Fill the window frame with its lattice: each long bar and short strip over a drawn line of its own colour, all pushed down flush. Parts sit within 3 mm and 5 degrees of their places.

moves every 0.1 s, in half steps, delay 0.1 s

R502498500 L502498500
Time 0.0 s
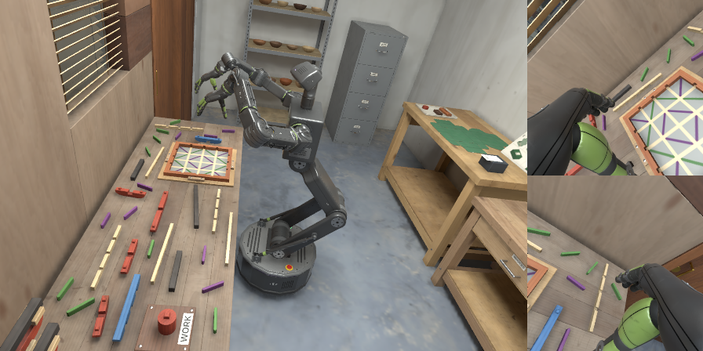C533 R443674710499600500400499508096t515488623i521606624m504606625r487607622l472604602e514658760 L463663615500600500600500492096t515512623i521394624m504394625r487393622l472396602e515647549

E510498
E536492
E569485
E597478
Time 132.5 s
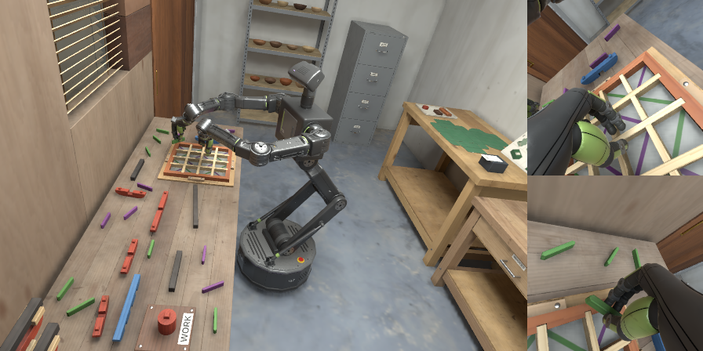C533 R418724651503600505426499567006t515535625i524556625m507555626r490542556l478542551e473681698 L466723627499600499504499400019t515470625i524437625m506436626r490459564l479461558e527683563

R528528460506504497500 L593494460e560504428
R518528478504502497500 L571496472501500498500
R508516493 L536498487
R503504499
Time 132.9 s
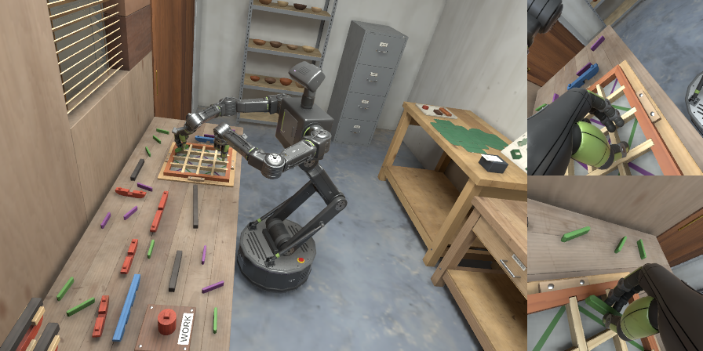C533 R422729645506599509427498569006t515535625i524556625m507555626r490542556l478542551e475684691 L481722620499600500505500400021t515471625i523435625m506435626r490459566l479461560e538684551

hold
Rt501510497i499496499
hold
L504498502
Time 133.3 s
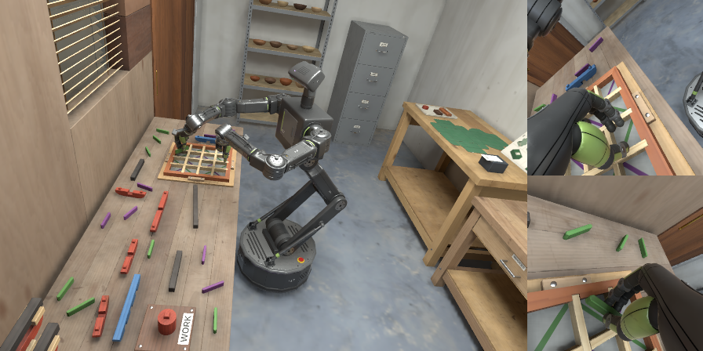C533 R422729644506599509427498569006t515535625i523556626m507555626r490542556l478542551e475684691 L481722621499600500505500400021t515471625i523435625m506435626r490459566l479461560e537684551

R503496504 L503498504
hold
hold
hold
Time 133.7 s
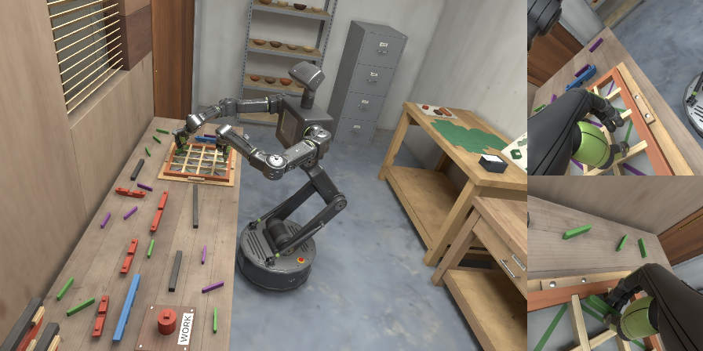C533 R422729645506599508427499569006t515535624i523556626m507555626r490542556l478542551e475684691 L481722621500600500505500400021t515471625i523435625m506435626r490459566l479461560e537684551

R501504503499498497500
R501510503498494495500
R501514503
R500512500
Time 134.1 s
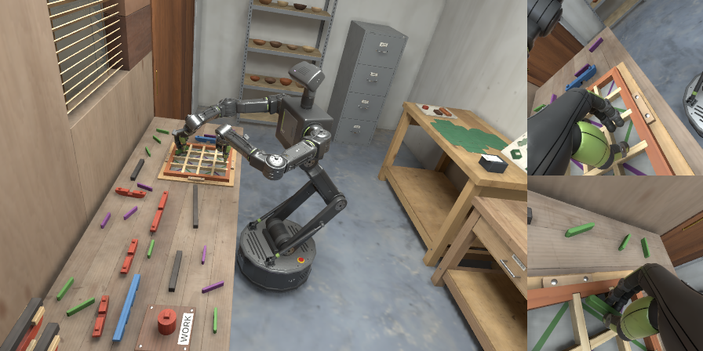C533 R422731645508599508425501567006t515535624i523556626m507555626r490542556l478542551e475685692 L481722621500600500505500400021t515471625i523435625m506435626r490459566l479461560e537684551

R499508497
R497506496
R499506497
R500508500
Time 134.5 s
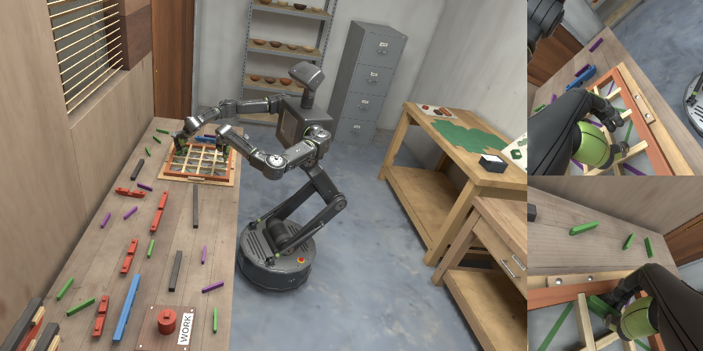C533 R421733644508599508425501567005t515535624i523556626m507556626r490542556l478542551e476685690 L481722621499600500505500400021t515471625i523435625m506435626r490459566l479461560e537684551

R503510504495500504500
R506514505492500507500
R506518505491500509500
R504518505490500511500
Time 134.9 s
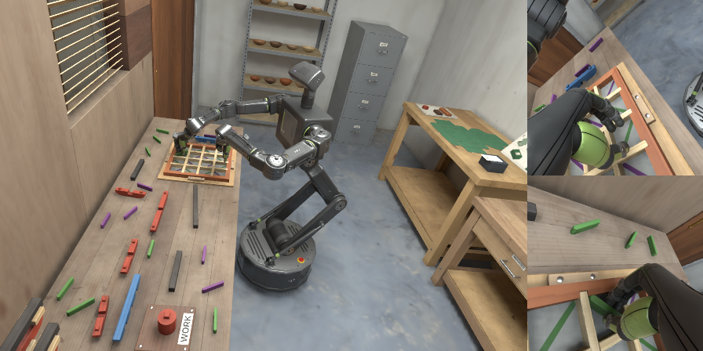C533 R421737645504600504425500567006t515535624i523556626m507556626r490542556l478542551e475688694 L481722621500600500505500400021t515471625i523435625m506435626r490459566l479461560e537684551

R505508503
hold
hold
hold
Rt500505498i500498499m500498499
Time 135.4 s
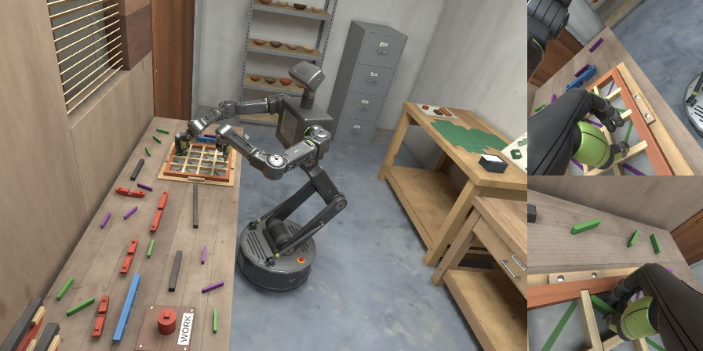C533 R422738645501600501425500567007t515534624i524557626m507556626r490542556l478542551e475690697 L481722621500600500505500400021t515471625i523435625m506435626r490459566l479461560e537684551

Rt501500500i500499500m500499500
Rt500498500i500502500m500502500
Rt500496500i500504500m500504500
R502500501t500495500i500507500m500508500r500499502l500499501
Rt500497500i500505500m500508500r500499504l500500503
Rt499500500m499508500l500499503
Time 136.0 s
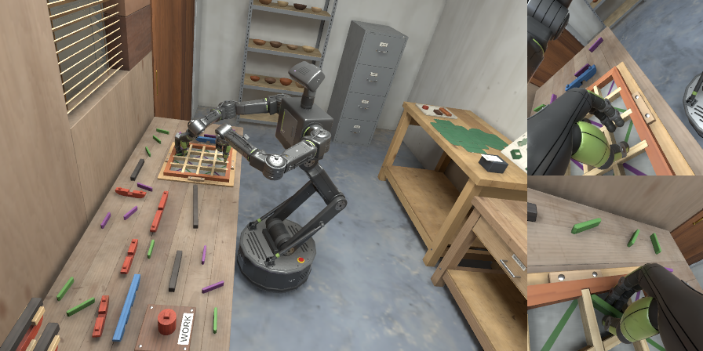C533 R422738644501600501425500566016t515530624i524563626m507560625r490542558l478541552e475690696 L481722621499600500505500400021t515471625i523435625m506435626r490459566l479461560e537684551

Rt500501500r500499506l501498506
R499494506t500501500m499507501r500499505
R499488506i500499500r500499505
R501478507m500507502r500500502l500500502
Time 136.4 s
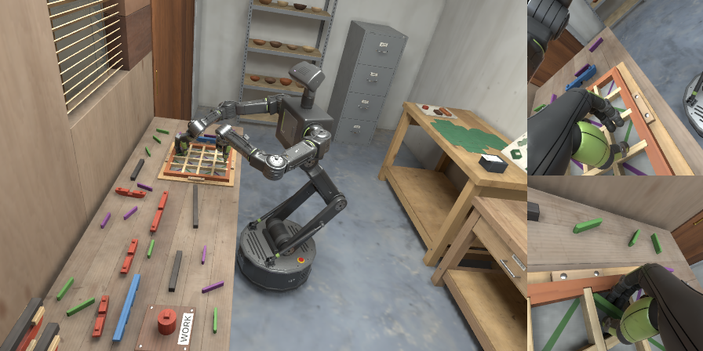C533 R422738644501600501425500566016t515531624i523563626m506562624r490540564l479539558e475689696 L481722621499600500505500400021t515471625i523435625m506435626r490459566l479461560e537684551

R501470507m500505502r500500501
R501462503m500499501
R502454501m500496500
R503448499
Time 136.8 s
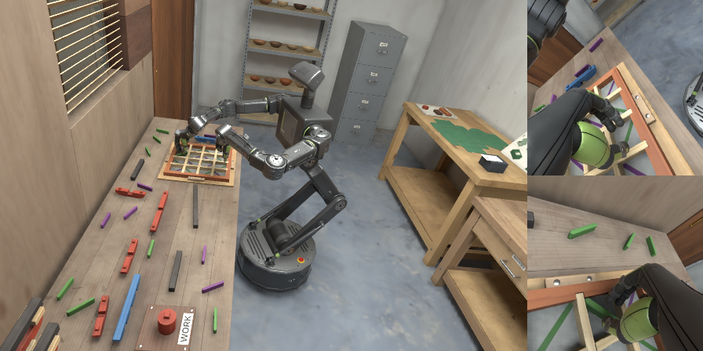C533 R422731645501600501425500567018t515531624i523562626m506566626r490540566l478539559e474686697 L481722621500600500504500400021t515471625i523435625m506435626r490459566l479461560e537684551

R502448501m500497500e498470499
R502456501e497470496
Re499484497
R502494501
